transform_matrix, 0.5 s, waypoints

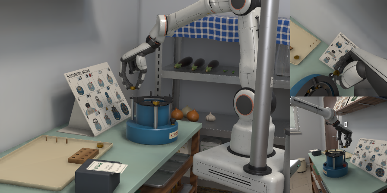R 639 31 225, 2 -4 -100, 93 38 0, 18, tips 21 46 176, 34 87 178, 9 85 178, -14 61 80, -31 59 72. Base. Camera -789 1433 607, 68 -70 -21, -72 -70 2
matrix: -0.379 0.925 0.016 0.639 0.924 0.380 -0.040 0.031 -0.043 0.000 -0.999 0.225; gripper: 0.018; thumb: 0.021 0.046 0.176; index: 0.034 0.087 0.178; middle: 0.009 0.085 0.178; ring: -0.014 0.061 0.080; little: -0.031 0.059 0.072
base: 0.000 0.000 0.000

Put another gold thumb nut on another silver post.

matrix: -0.379 0.925 0.018 0.637 0.924 0.380 -0.049 0.032 -0.052 -0.002 -0.999 0.217; gripper: 0.003; thumb: 0.021 0.054 0.175; index: 0.033 0.083 0.177; middle: 0.008 0.082 0.177; ring: -0.014 0.060 0.079; little: -0.030 0.059 0.072
